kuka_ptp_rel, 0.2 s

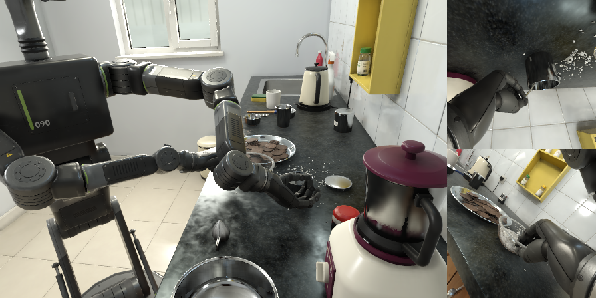R joints 60 -19 -93 66 -150 15 -147, 323 404 960, 11 57 -82, 14 80 58, 0, tips 16 41 124, 22 54 125, 5 56 125, -13 62 121, -28 52 109. L joints 85 38 -110 71 -145 89 140, 569 478 1012, 12 99 10, -35 -5 94, 0, tips 17 -41 124, 19 -54 121, 3 -50 118, -12 -73 122, -28 -75 109. Torso joints 369. Camera 980 -40 1410, -76 50 -42, 57 82 -6

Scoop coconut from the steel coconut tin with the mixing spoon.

R: GRIP(0.1)
L: PTP_REL {A1 -0.09, A2 -2.06, A3 -0.32, A4 -3.45, A5 1.59, A6 0.54, A7 -4.19}
